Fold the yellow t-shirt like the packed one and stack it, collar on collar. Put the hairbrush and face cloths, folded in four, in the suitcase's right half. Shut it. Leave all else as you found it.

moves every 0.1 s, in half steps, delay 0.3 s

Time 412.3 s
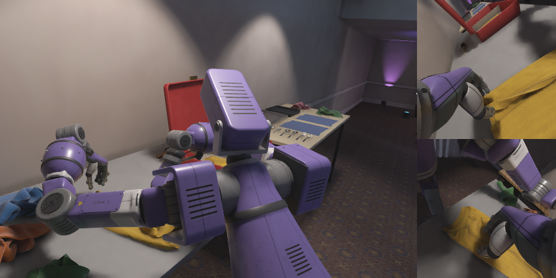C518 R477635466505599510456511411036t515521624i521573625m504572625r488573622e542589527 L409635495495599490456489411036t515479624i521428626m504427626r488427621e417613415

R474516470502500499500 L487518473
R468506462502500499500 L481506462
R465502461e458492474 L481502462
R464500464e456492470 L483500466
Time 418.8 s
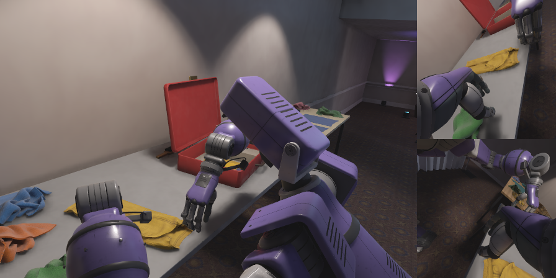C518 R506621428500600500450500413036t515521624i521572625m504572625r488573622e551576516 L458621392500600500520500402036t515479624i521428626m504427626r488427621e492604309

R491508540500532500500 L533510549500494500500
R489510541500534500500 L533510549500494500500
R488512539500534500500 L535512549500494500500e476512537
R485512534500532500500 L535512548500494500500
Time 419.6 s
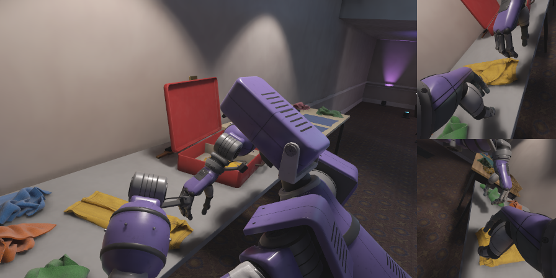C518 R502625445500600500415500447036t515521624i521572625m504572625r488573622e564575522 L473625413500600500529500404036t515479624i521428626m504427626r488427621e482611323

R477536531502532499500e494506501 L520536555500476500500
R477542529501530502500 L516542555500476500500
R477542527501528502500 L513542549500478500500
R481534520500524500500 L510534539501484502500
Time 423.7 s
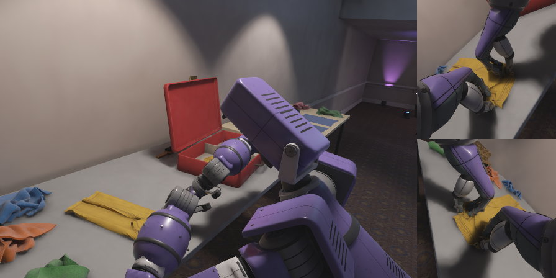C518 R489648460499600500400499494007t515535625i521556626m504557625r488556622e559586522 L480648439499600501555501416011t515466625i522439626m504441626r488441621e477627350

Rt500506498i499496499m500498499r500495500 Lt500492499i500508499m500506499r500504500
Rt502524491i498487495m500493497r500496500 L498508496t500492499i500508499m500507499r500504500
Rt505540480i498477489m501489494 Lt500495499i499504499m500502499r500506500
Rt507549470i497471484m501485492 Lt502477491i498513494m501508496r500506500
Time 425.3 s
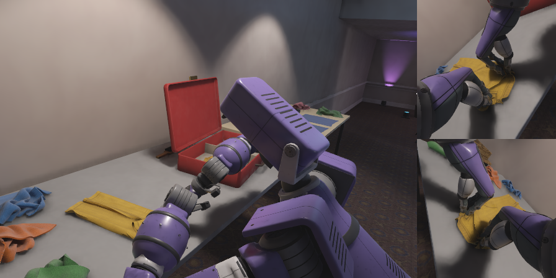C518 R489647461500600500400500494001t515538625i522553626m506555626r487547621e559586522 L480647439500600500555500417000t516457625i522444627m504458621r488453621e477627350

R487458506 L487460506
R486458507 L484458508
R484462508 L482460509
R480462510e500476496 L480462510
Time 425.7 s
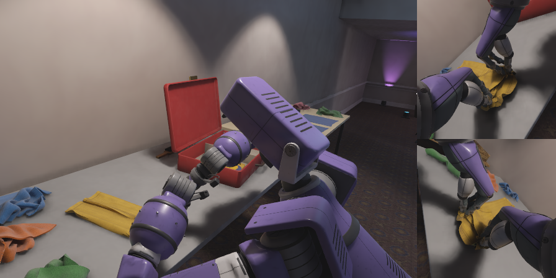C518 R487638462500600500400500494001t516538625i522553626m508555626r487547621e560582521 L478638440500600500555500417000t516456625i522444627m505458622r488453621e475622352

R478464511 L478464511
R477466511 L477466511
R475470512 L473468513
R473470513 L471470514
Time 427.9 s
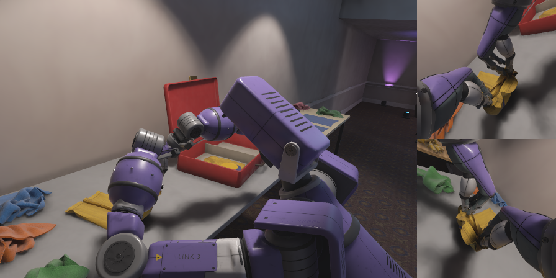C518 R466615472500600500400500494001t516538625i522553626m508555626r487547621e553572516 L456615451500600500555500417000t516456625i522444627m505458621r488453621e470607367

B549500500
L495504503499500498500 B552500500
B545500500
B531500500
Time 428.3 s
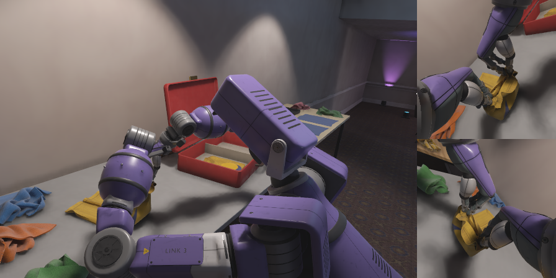C518 R457615477500600500400500494001t516538625i522553626m508555626r487547621e546572519 L447615456499600500555501417000t516456625i522444627m505458621r488453621e462607370

B515500500
hold
hold
hold
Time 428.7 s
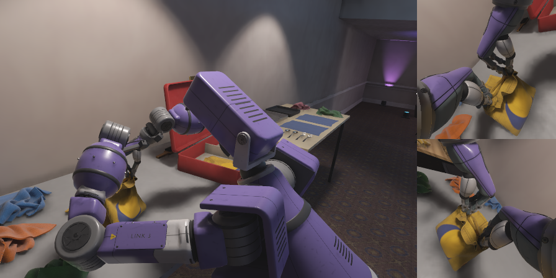C518 R441616485501600500400501494001t516538625i522553626m508555626r487547621e529572528 L431616464500600500555500417000t516456625i522444627m505458621r488453621e446607379

hold
L498502501
hold
hold
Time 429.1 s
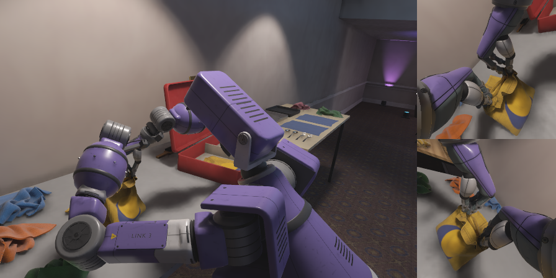C518 R442615485500600500400500494001t516538625i522553626m508555626r487547621e529572528 L432615463500600500555500417000t516456625i522444627m505458621r488453621e445607379

hold
R493500504499500498500 L491500504499500498500
R486500507498500496500 L482500509498500496500
R476504510497500495500 L475504512497500495500
R471506514497500495500 L467506514497500495500
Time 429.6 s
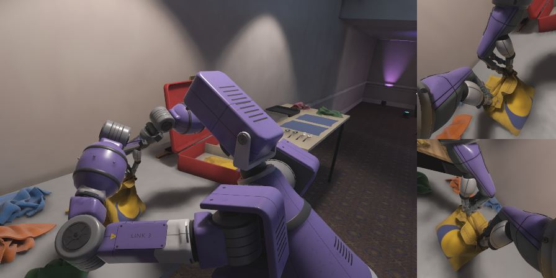C518 R442615485500600500400500494001t516538625i522553626m508555626r488547621e529572528 L432615463500600500555500417000t516456625i522444627m505458621r488453621e445607379

R469506515497500495500 L463506516497500495500
R469508515496500493500 L466508517496500493500
R469512513496500493500 L466514517496500493500
R468516516496500493500 L468518516496500491500
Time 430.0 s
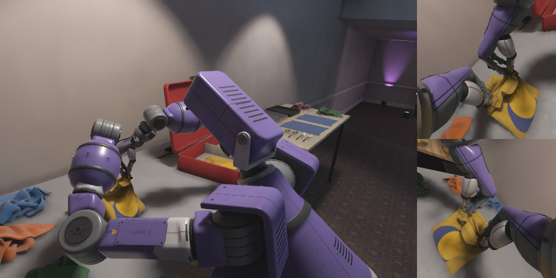C518 R437616487504600498400504494001t516538625i522553626m508555626r487547621e525573526 L426616466504600498555496417000t516456625i522444627m505458621r488453621e445606382

R469520515496500491500 L469520515496500491500
R471524514496500491500 L472522516496500493500
R473526513496500491500 L471526514496500493500
R475528512496500491500 L473528513496500491500
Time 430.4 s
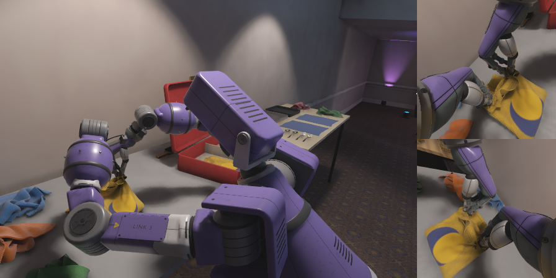C518 R430619490510599495401510494001t516538625i522553626m508555626r487547621e520575523 L419619469511599495554490417000t516456625i522444627m505458621r488453621e445604388

R475528512496500491500 L473528513495500489500
R475530512496500491500 L475530512495498489500
R477532511495500489500 L477530511495500489500
R480532510495500489500t506549470 L478532511496500491500
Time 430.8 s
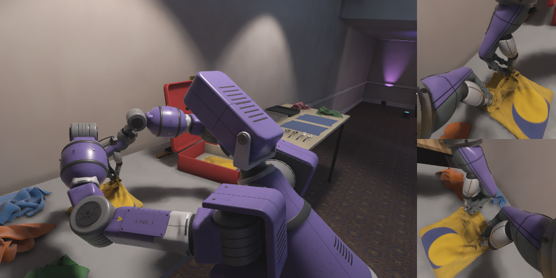C518 R425625493517598492402517493001t516538625i522553626m508555626r487547621e513579519 L413625472517598492553483417000t516456625i522444627m505458621r488453621e446603394

R482532509496500491500 L482534509496500491500
R484536508496500491500 L484536508495500494500
R487534506496500493500 L487534506496500495500
R491532504497500495500 L489532505497500495500
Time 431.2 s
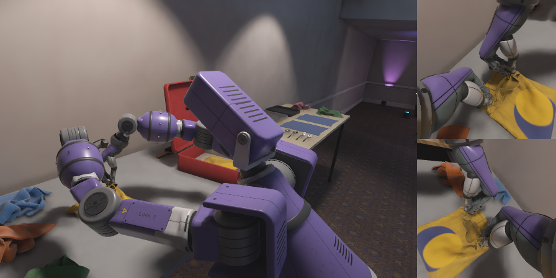C518 R421631495525596487403524492001t516538625i522553626m508555626r487547621e506584513 L409631475525596488552476418000t516456625i522444627m505458621r488453621e448601401

R493526504500500496500 L493524504498500496500
R495518503 L495516503499500498500
L498508501
R500504500500500500500
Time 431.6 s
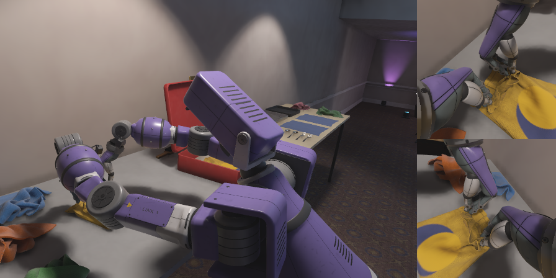C518 R418638496530594485405529492001t516538625i522553626m508555626r487547621e501588507 L407638476530594485550471419000t516456625i522444627m505458621r488453621e450601407

L500500500
R500500500
hold
hold
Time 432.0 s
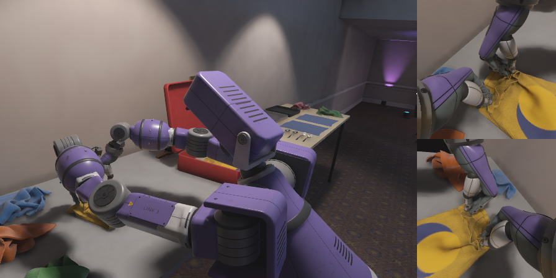C518 R418640496530594485405529492001t516538625i522553626m508555626r487547621e500589505 L406640476530594485550471419000t516456625i522444627m505458621r488453621e451600409

R498500501501500502500t505543475i497476487m497487492r500502501 L498500501501500502500t505459476i497529486m500502498r500497501
R496500502503500505500t502521490i499492495m496497497r499510501e507494510 L496500502503500505500t501483491i498511495m499490502r499491501
R495500503504500509500t499496498i499509499m496509499r499517500e512490516 L495500503504500509500t499509499i499493499m499478504r499479502
R495500504505500511500t499488499i499513499m497511499r500517500 L496500502505500511500t499519500i500489498r500486500
R495498503505500511500t499485500i499514500m498511500 L496500502505500511500t500522500i500489498m500485502r501491499
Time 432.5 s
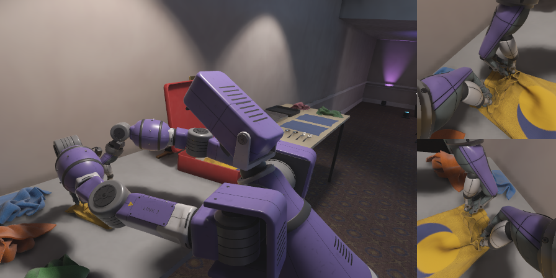C518 R418640496529595486404528492001t516538625i522553626m508555626r487548622e500589505 L406640476529594485551472419000t516456625i522443627m505458621r488452622e451601409

R496500502505500511500r501505500 L495500503505500511500t500513500i500493499m500491500r501496499
R496500502505500511500t500496500i500502500m500502500 L495500503505500511500t500504500i500499500m500495500
R495500503505500511500t501500500 L496500502505500511500t500499501m500498501
R495500503503500512500m501499500 L496500502505500511500t500499500
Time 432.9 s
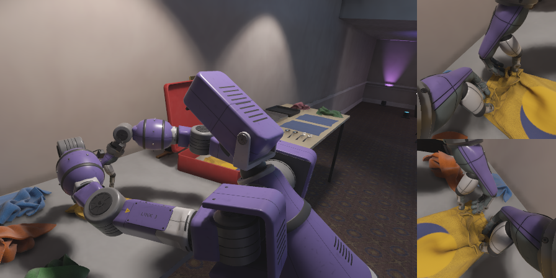C518 R416640497522597489403522493025t515527624i521567625m504567625r487567622e503588509 L405640477522597489553479418024t515473624i521433625m504436625r488435622e450604405

R496500502505500511500t501506500i500499500r500496500 L496500502505500511500t500499500
R499500503504500507500t501512498i500495499m500498499 L496500502504500507500
R498500501502500504500t501517496i500492498m500496499
Rt499500500i500499500m500499500
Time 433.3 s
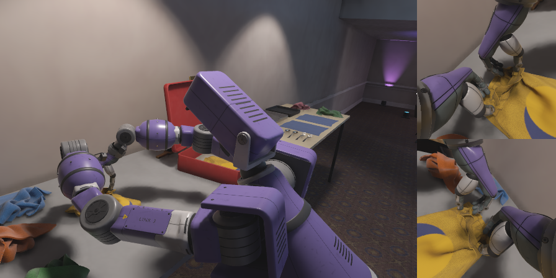C518 R415640498514599493401514493027t515526624i521568625m504568625r488567622e505588512 L403640477514599493554486417027t515474624i521433625m504432626r488433622e449607401

Rt500499500i500499500m500498500r500498500
Rr500497500
Ri500499500m500499500 L498500501501500502500
R491498504503500505500t500498501i500501501 L491498504503500505500
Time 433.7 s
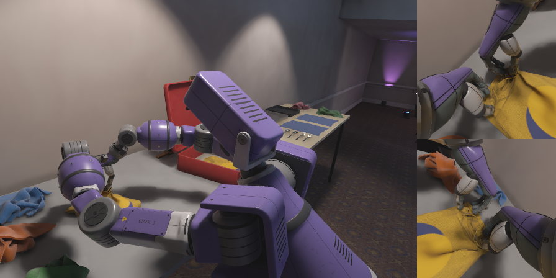C518 R415640498512599494401511494013t516536622i521563624m504565624r488563622e507588514 L403640477512599494554488417026t515474624i521433625m504432626r488433622e449608400

R481496511505500511500t499497502 L481496507505500511500
R476486514508500516500t499497501r500499500 L475486508507500514500e496492493
R478474513508500516500t500493501i500504500m500503501r500507500 L473474504508500516500
R486458512506500513500 L479458499506500513500
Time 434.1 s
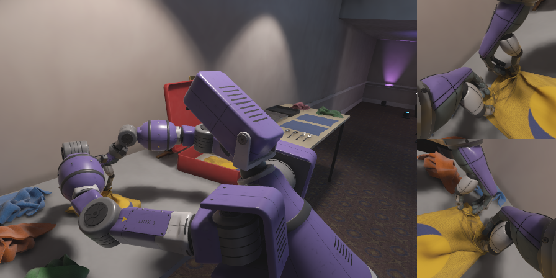C518 R413639499509599496401509494015t516534623i521563625m504564624r488561622e507588513 L401639478509599495555491417026t515474624i521433625m504432626r488433622e449608400

R494448505 L491450495
R512454497t500498500 L510454488
R531466485e524470522 L530466483
R544478481e536472532 L544480476
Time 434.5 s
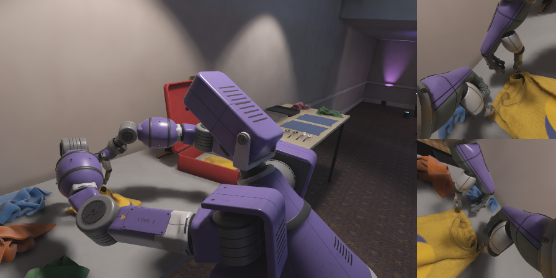C518 R409633502500600500400500494024t515528624i521567625m504567625r488567622e507586514 L397633479500600500555500416026t515474624i521433625m504432626r488433622e448606398

R547486477e535478530 L550488475
R545494478 L548494476
R541496480 L545496478
R534498483 L536498482
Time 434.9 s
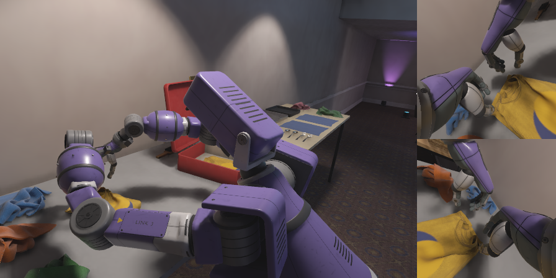C518 R416626499499600500400499494026t515527624i521567625m504567625r488568622e511581518 L403627475499600500555500417026t515474624i521433625m504432626r488433622e446605393

R523498489 L524498490
R513500494 L513500496
R504500498
hold
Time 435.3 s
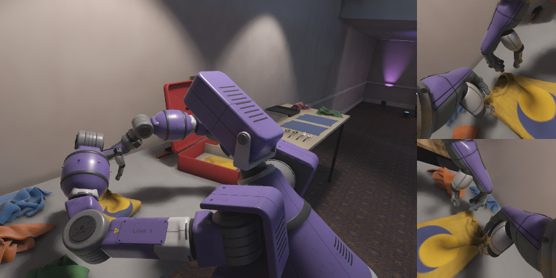C518 R423626495499600500400499494026t515527624i521567625m504567625r488568622e518578523 L412626471499600500555500417026t515474624i521433625m504432626r488433622e446608386

hold
R503508496499500498500 L504508500499500498500
R508516494500500496500 L512516501496500497500
R512528492500500491500 L516528501494500496500
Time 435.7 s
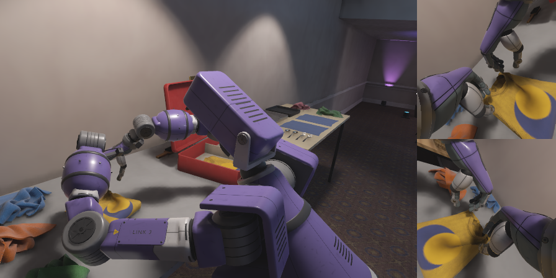C518 R424626494500600500400500494026t515527624i521567625m504567625r488568622e519578523 L413626470500600500555500417026t515474624i521433625m504432626r488433622e446608385

R512534492501500488500 L517532503493500495500
R508538494501500488500 L513538505489500492500
R503540496501500488500e483506488 L509540505489500492500
R497540499501500488500 L503540505490500494500
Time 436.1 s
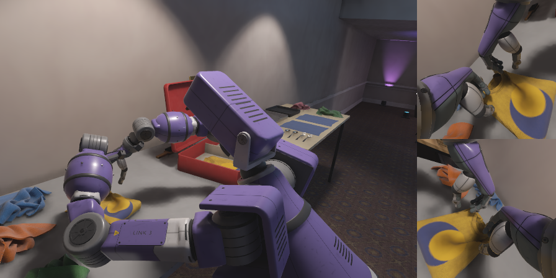C518 R426630493504600500400504494026t515527624i521567625m504567625r488568622e518579523 L415630470502600497555496417026t515474624i521433625m504432626r488433622e446610386

R492538502501500488500 L494540505490500494500
R483532506500500491500 L483532511491500495500
R475526512501500493500 L474526515494500496500
R468518516 L467518514
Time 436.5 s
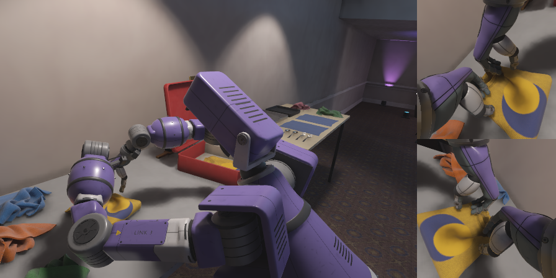C518 R427638492513599501401513494026t515527624i521567625m504567625r488568622e515581521 L417638471507599489555487417026t515474624i521433625m504432626r488433622e447612388

R464514518 L464512513
R462508519 L461508512
R464504518 L460504513
R464502518 L461502510
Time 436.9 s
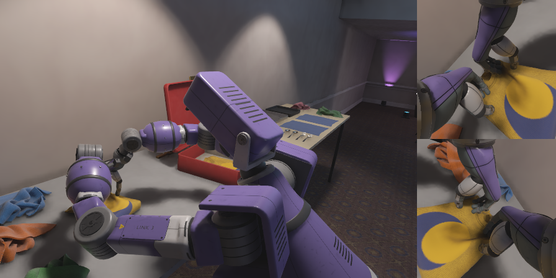C518 R422643495517598501402518494026t515527624i521567625m504567625r488568622e510585517 L411643474510598485554482418026t515474624i521433625m504433626r488433622e448611394

R463502520 L461502510
R463502520500500500500 L459502511
R465500519 L459500511
R467496519500500504500 L461496508504500503500
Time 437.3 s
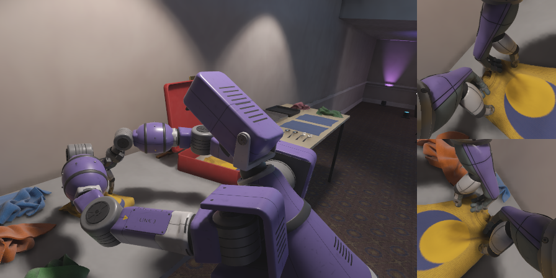C518 R414644499517598501402517494026t515527624i521567625m504567625r488568622e504588510 L403644476510598485554482418026t515474624i521433625m504433626r488433622e449608401

R471490519501500506500 L466490503504500505500
R481478516500500509500 L476478501507500505500
R491466509501500511500 L485464501508500507500
R498458505502500513500 L494460496509500509500
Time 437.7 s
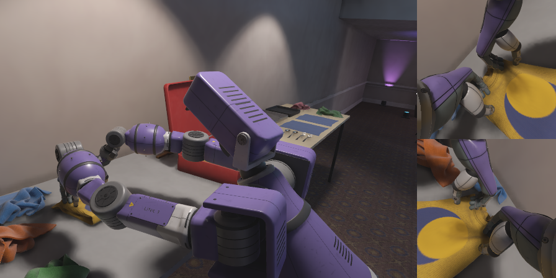C518 R407644503516599501401516494026t515527624i521567625m504567625r488568622e497591500 L395644478509599487554484418026t515474624i521433625m504433626r488433622e451602410

R503458501502500513500e529472546 L502460495509500509500e482502460
R512462497501500511500e535470549 L509464491508500507500
R521464492501500511500 L518464491508500507500
R528472489501500511500 L525472488507500505500
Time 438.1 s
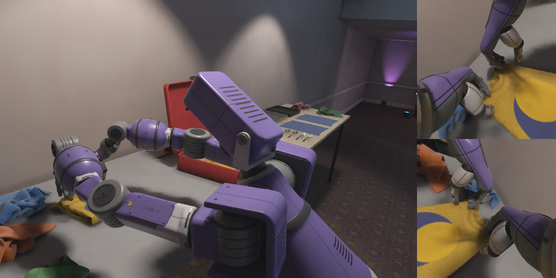C518 R405637505508600501401509494026t515527624i521567625m504567625r488568622e498589501 L392637478504600492555492417026t515474624i521433625m504433626r488433622e451600408

R529474486500500509500 L531474485507500505500
R531478482501500506500 L534480483505500506500
R533482481501500506500 L535482485504500505500
R535486481501500506500 L537486484504500503500
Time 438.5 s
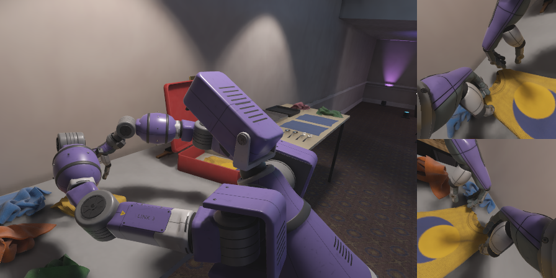C518 R409629503500600503400500494026t515527624i521567625m504567625r488568622e505583512 L396630476499600498555499417026t515474624i521433625m504433626r488433622e447602398

R535488481501500506500 L538488486504500503500
R533490481500500504500 L536492487504500503500
R532494484500500504500e525486519 L532494489504500503500
R525496488e519486511 L524496490
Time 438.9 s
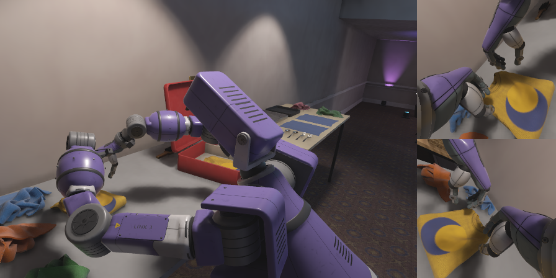C518 R416626499495600504400495494026t515527624i521567625m504567625r488568622e513580519 L403626473495600501555504417026t515474624i521433625m504433626r488433622e446606389

R515498490 L517496494501500502500
R506502495500500500500 L509500496
R502498499
L500500500
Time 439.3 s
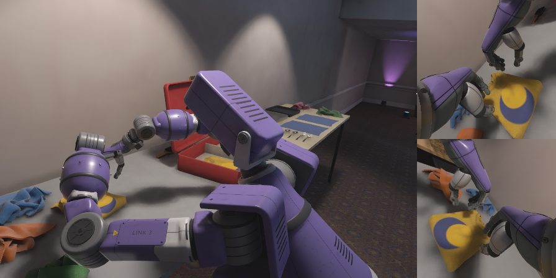C518 R422624495492600504400492494026t515527624i521567625m504567625r488568622e519577523 L409625471493600504555507417026t515474624i521433625m504433626r488433622e446608383

hold
R502500499t500496500i500503500m500503500r500504500 L502500499t500503500i500497500m500497500r500497500
R512500492499502507500t500492500i500508500m500508500r500508500 L512500492506498504500t500508500i500492500m500492500r500492500
R526502485499506516500 L523502484513494509500
R540504476499508525500 L538504477520492514500
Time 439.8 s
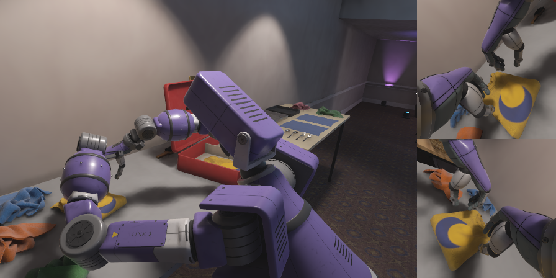C518 R422624495492600504400492494026t515527624i521567625m504567625r488568622e520577524 L410624470492600504555507417026t515474624i521433625m504433626r488433622e446609383

R547508473499510530500 L547506473526490516500e514538429
R546512471498512532500 L548510470529488517500
R540512473496512533500 L542514473527488518500
R538516477496512533500 L538518477527488518500
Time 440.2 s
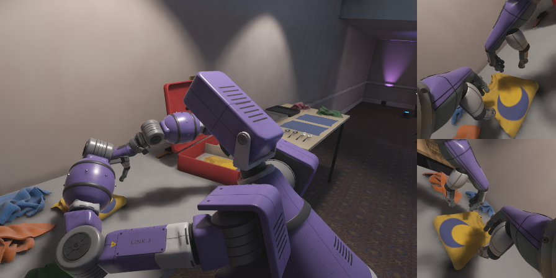C518 R427625492482598504402482498041t515519624i521575625m504575625r488575622e525577528 L414625468486598512557518420041t515481624i521425625m504425626r488425622e446613375

R531518482498512532500e521550516 L531518482527490518500
R526524485501512533500e514556511 L525524483527490518500
R522530487503510534500e506562504 L523530484524488522500
R519534489504510531500 L519536489522490523500
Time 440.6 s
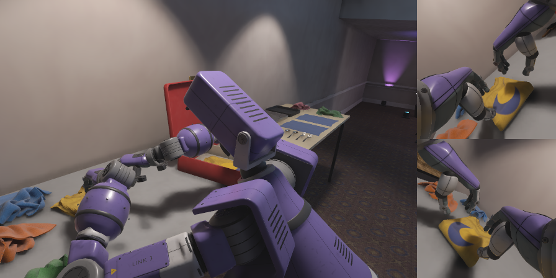C518 R435627487459591505409459506042t515519624i521575625m504575625r488576622e533585533 L423627463471591529560541431042t515482624i521425625m504425626r488425622e451623362

R516540492505510529500 L515540490520490522500
R509534496503508523500 L510534493515492517500
R505526497502504517500 L505526497510496511500
R502514499502502508500 L502514499505498506500
